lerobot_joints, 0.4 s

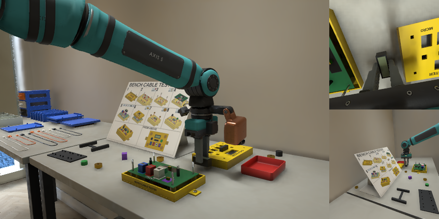R joints 0 4 106 0 70 80, 681 -2 40, 0 0 -100, 98 17 0, 21. Camera 160 -493 281, 61 78 -13, 79 -62 -3
{"j1.pos": 0.1, "j2.pos": 4.0, "j3.pos": 105.9, "j4.pos": -0.1, "j5.pos": 69.9, "j6.pos": 79.9, "grip.pos": 19}

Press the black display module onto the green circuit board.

{"j1.pos": -0.6, "j2.pos": -1.4, "j3.pos": 106.3, "j4.pos": -0.1, "j5.pos": 74.9, "j6.pos": 80.5, "grip.pos": 9}
